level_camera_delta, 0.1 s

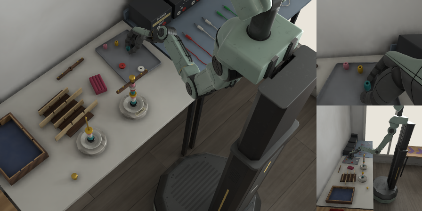R -108 1701 1368, -53 82 -21, -38 0 93, 18, tips 20 30 149, 20 82 150, 8 52 90, -13 48 80. Base. Camera 1726, 2 85 52, 100 -2 0

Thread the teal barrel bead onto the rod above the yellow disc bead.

R500500500500500500494t500505500i500495500m500500500r500500500 B500500500
